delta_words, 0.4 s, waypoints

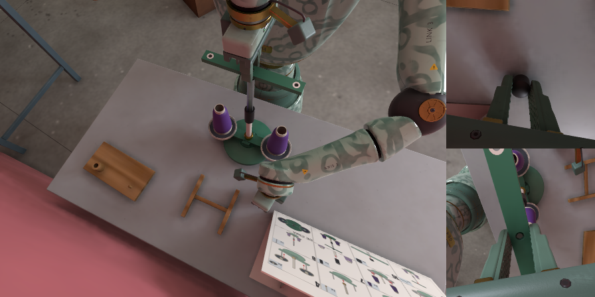R 23 387 317, 2 100 0, -43 1 -90, 23. L 72 731 135, -1 100 0, 56 1 83, 21. Base. Camera 748, -7 93 37, 100 8 0

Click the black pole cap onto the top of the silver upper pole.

R down 14 tipaway 0 close 23 L right 0 tipaway 0 close 21 B500500500
